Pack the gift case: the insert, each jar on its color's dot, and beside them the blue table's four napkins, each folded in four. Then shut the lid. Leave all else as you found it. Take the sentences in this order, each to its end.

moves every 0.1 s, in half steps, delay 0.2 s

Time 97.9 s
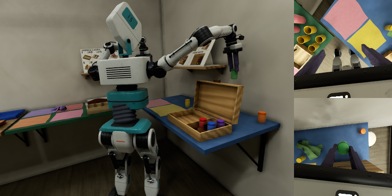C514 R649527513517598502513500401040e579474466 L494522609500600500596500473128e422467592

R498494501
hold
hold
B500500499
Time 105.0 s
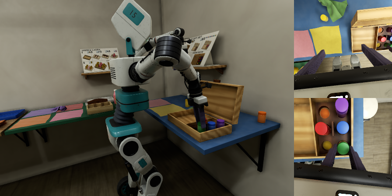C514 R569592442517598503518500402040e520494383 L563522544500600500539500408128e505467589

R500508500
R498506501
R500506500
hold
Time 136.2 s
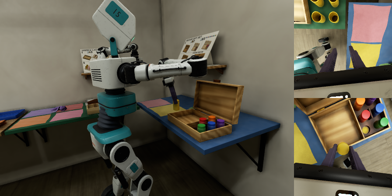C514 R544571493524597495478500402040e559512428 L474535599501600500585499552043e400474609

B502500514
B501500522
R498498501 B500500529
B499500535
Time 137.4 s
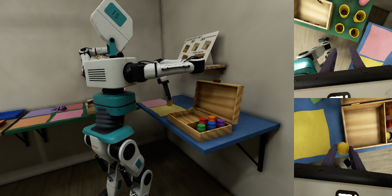C514 R537571525524597502508500400040e570512467 L439535605500600500566500575043e364475591

B500500578
B500500580
B500500582
L499500498498498501500 B500500583
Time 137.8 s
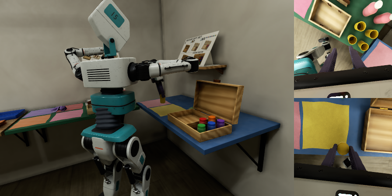C514 R525571547523597507532500405040e571512498 L412535603501600500547500588043e342475572

B500500583
B500500583
L500500500501500502500 B500500582
B500500581
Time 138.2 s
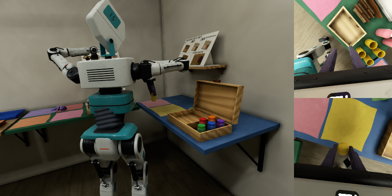C514 R507571567520597513554500416040e564512531 L383535592501600500522500597043e324475546

B500500579
B500500576
B500500573
B500500569
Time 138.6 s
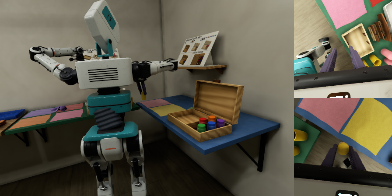C514 R485571582516597517573500432040e548512561 L359536576500600500498500600043e313474517

B500500565
B500500561
B500500555
L501500502 B500500549
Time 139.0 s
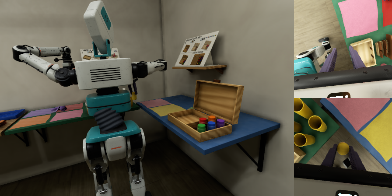C514 R464571591512597520586500449040e530512584 L341536557500600500476500597043e309474490

B500500544
B500500538
B500500531
R502500499 L500498500500502500500 B500500524
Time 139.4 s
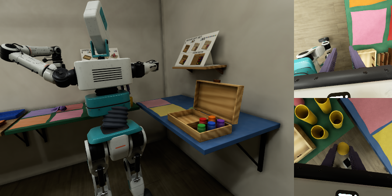C514 R447571594509597522593500463040e514512597 L332536542500600500462500592043e310474470

L501498502 B500500517
R503500501 B500500510
R501500502500502500500 B500500503
B501500496
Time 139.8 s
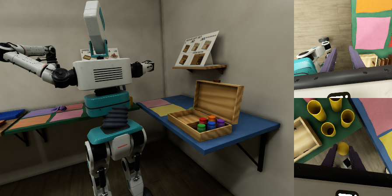C514 R439571594507597523596500471040e505512603 L327535534500600500455500589043e312474461

B503500489
B504500482
B506500475
R502498499 L501500502 B507500469
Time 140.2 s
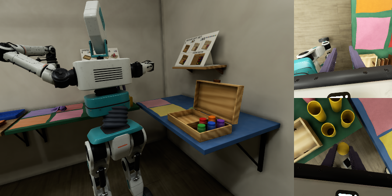C514 R440571595508597523595500469040e506512602 L328535535500600500456500590043e311474462

B509500463
B510500457
B512499451
B513499446
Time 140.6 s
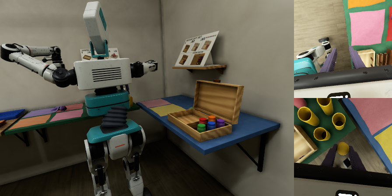C514 R448571596510597522592500460040e515512598 L331535548500600500465500593043e308474477

L503500501 B514499441
R502500499 B515499436
B516499432
L501500502 B517499428
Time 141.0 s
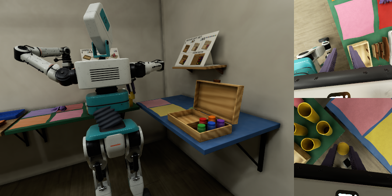C514 R464571598513597520584500446040e530512589 L340535569500600500480500598043e306474503

B518499425
B519499422
B519499420
B519498418
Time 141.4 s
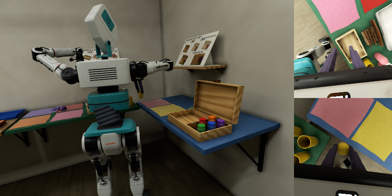C514 R484571596517597517570500429040e546512572 L357535595500600500502500600043e309474538

B519498417
B520498417
B520499416
B520499417
